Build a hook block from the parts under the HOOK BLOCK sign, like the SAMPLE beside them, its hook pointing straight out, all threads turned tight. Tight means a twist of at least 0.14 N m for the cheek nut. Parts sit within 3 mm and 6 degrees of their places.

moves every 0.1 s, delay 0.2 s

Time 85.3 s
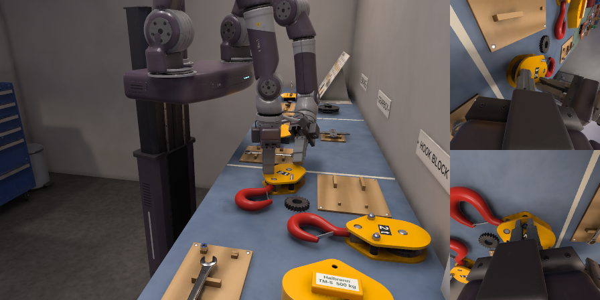C519 R527590457500600499503501600012e506466463 L549588467475564427451427453000e550485522

hold
hold
R500499499500500500510
hold
hold
hold
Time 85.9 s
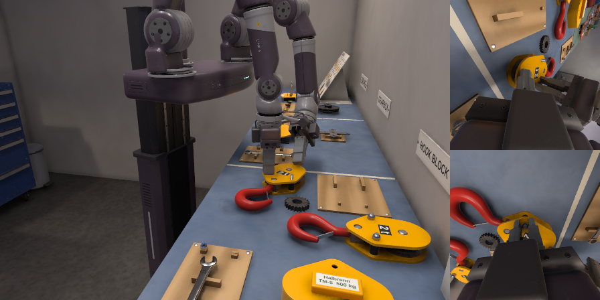C519 R528590457500600499504501600022e507466463 L549588467475564427451427453000e550484522

R499495500
R498486500
R495482493500495500500
R490484483500488500500
R486488476500483500504
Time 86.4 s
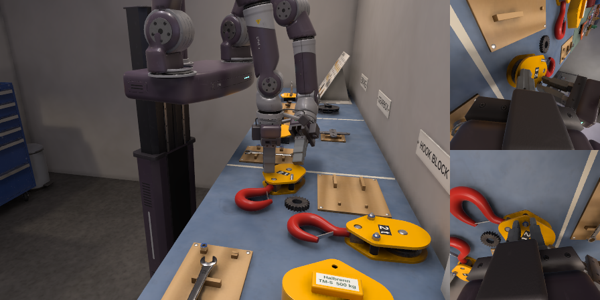C519 R527587457500600499504501600022e505464463 L549588467475564427451427453000e550484522

R485492474500481501500
R485495473499481501500e489496486
R485497473499481501500e489499486
R485498473499480501500e490500485
R485499473499480501500
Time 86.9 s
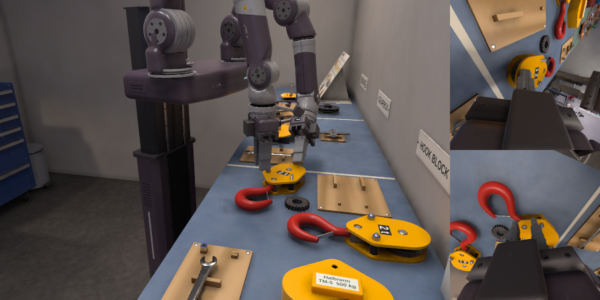C519 R521581445501600499474501597026e499458456 L549588467475564427451427453000e550484522

R485500473499481501500
R485500473500481500500
R485500473500480500500
R484500473499480501500
R484499473499481501500
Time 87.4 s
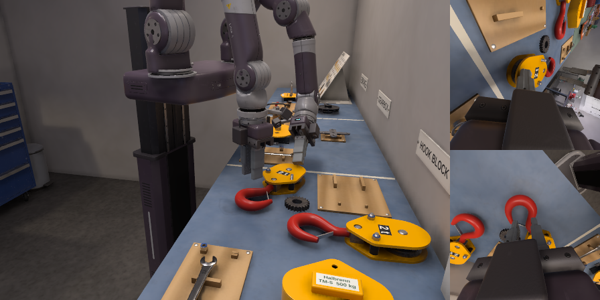C519 R514581430501600500442501581026e494458447 L549588467475564427451427453000e550484522

R485499473499481501500
R485500473499480501500
R485500474499480501500
R486499473499481500500
R485500473500481500500
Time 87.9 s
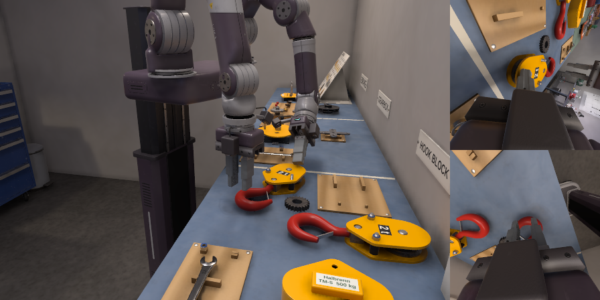C519 R506581416500600500416500555026e489460439 L549588467475564427451427453000e550484522

R485500473500480501500
R485500473499480501500
R485500473499481501500
R485501474499481501500
R485501474499480500500
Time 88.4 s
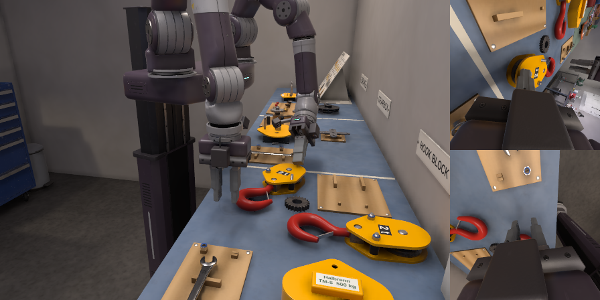C519 R499581401501600500402501521026e484462431 L549588467475564427451427452000e550484522

R485502475500481500500
R486503474500481501500
R486506475499482501500
R489509481499486500500
R494512491499493500500
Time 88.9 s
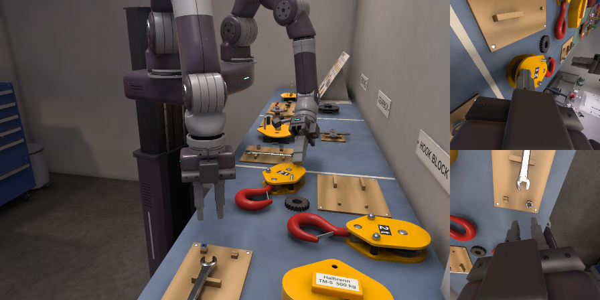C519 R491582386501600500401501485026e480466422 L549588467475564427451427452000e550484522

R498511499
L499503501
R500500501500500500500
hold
Re500502503 Le499502498
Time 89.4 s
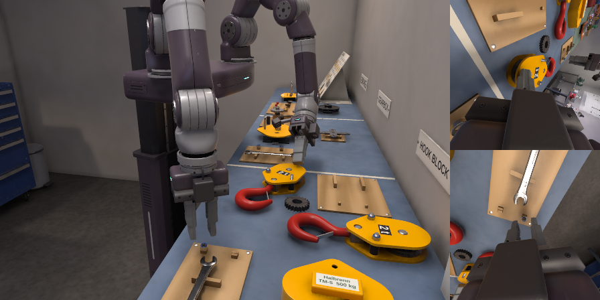C519 R488587381500600500404500473026e478471418 L549588467475564427451427453000e550484522

hold
hold
hold
hold
hold
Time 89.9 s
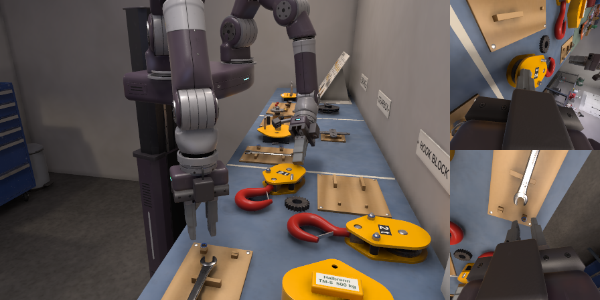C519 R488587381500600500404500473026e478472419 L549588467475564427451427453000e550484522

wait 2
R501509503500501500500
R502518503
R501518502500501501500
R500514501
R500508502
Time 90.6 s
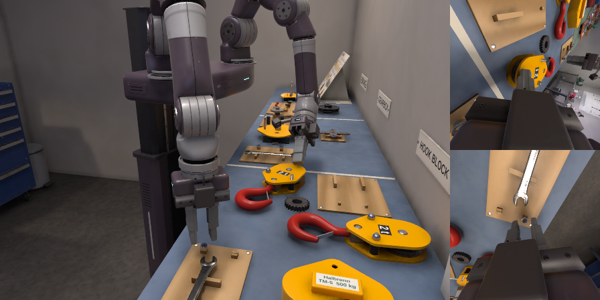C519 R489591382500600500404500474026e479475418 L549588467475564427451427453000e550484522

hold
hold
R500499500500500500474
hold
R500499501
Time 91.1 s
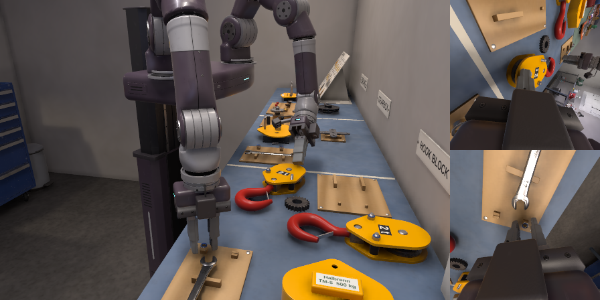C519 R489595382500600500403500474026e479478417 L549588467475564427451427453000e550484522

hold
hold
hold
R500490501
R501481501499499500500
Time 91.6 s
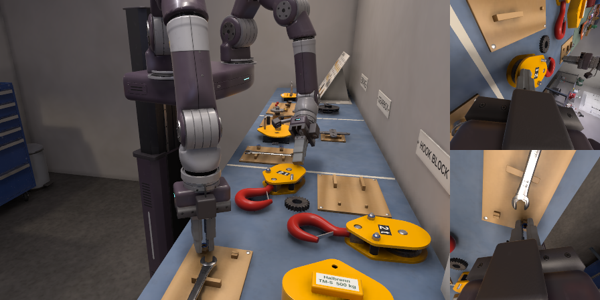C519 R489595382499600500403500474012e479478417 L549588467475564427451427453000e550484522

R503473505500494500500
R506468509500488500500
R508473511500484500500
R509481512501482500500
R509487512501481500500
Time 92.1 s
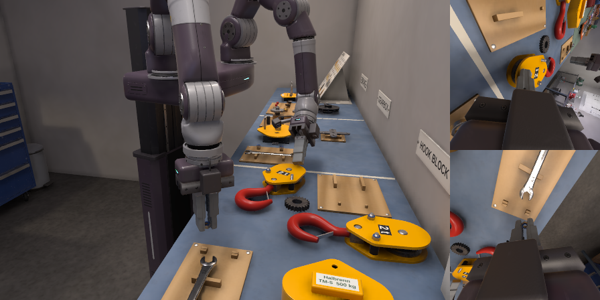C519 R491583384500600499407499463012e479469421 L549588467475564427451427453000e550485522

R509490512500481500500
R510492512500481500500
R510494512501482500500
R510496512501481500500
R509496512500481500500
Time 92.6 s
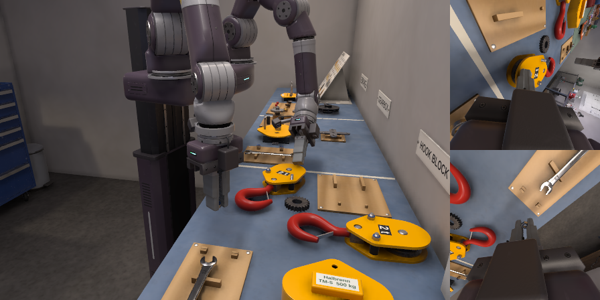C519 R496577390500600499426499432012e482462427 L549588467475564427451427453000e550485522

R510497512500481500500
R510498512500482500500
R510499513500482500500
R509499512500482500500
R509499512500481500500
